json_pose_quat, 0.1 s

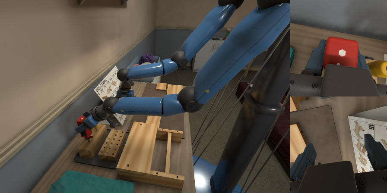R 581 -21 139, 0 0 -100, 100 1 0, 94. L 731 221 183, 77 1 -64, 1 -100 0, 46. Base. Camera 325 693 681, 16 -84 -52, -98 -19 0
{"right": {"position": [0.581, -0.021, 0.139], "rotation": [0.000, -0.704, -0.710, 0.000], "gripper": 0.094}, "left": {"position": [0.731, 0.221, 0.183], "rotation": [0.004, -0.906, -0.004, -0.424], "gripper": 0.046}, "base": [0.000, 0.000, 0.000]}

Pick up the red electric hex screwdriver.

{"right": {"position": [0.581, -0.021, 0.140]}, "left": {"position": [0.731, 0.221, 0.184], "rotation": [0.005, -0.906, -0.003, -0.424], "gripper": 0.036}}
